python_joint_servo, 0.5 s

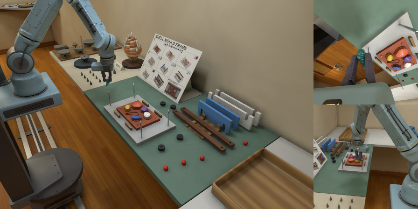R joints 5 35 -44 118 23 50 34, 401 -271 148, -1 1 -100, 86 -50 -1, 19. Torso joints 510. Base. Camera 13 -1243 657, 48 68 -55, 82 -58 0
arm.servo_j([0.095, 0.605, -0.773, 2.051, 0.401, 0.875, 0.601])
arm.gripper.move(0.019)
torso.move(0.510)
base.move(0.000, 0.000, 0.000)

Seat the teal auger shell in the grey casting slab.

arm.servo_j([0.214, 0.846, -0.954, 1.761, 0.507, 1.169, 1.124])
arm.gripper.move(0.000)
